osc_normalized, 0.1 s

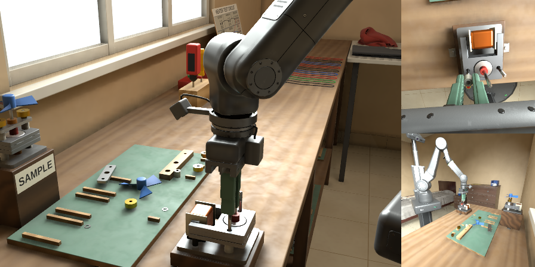R 338 315 124, 0 0 -100, 34 -94 0, 14. Base. Camera -18 809 466, 61 -72 -35, -76 -65 0

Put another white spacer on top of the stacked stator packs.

[-0.001, -0.004, -0.084, 0.000, 0.000, 0.000, 1.00, 0.000, 0.000, 0.000]
